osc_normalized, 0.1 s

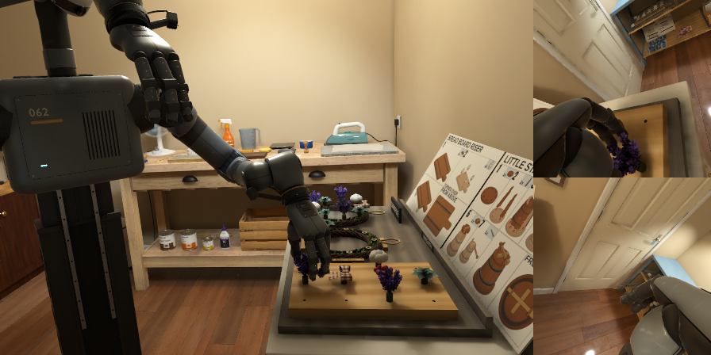R 501 65 429, 0 0 -100, 100 0 0, 96, tips 17 -13 122, 29 106 123, 6 107 125, -18 107 121. L 474 349 81, -1 1 -100, -99 13 1, 56, tips 17 -10 124, 27 -83 125, 6 -83 124, -13 -40 67. Base. Camera 1076 -143 449, -81 54 -21, 57 82 -7

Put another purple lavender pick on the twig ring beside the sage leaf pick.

[0.000, 0.000, 0.000, 0.000, 0.000, 0.000, -1.00, 0.000, 0.000, 0.000, 0.000, 0.000, 0.000, 0.000, 0.000, 0.000, 0.000, 0.000, 0.000, -0.003, 0.003, -0.037, 0.000, 0.000, 0.000, -0.16, 0.000, 0.000, 0.000, 0.000, 0.000, 0.000, 0.000, 0.000, 0.000, 0.000, 0.000, 0.000, 0.000, 0.000, 0.000]
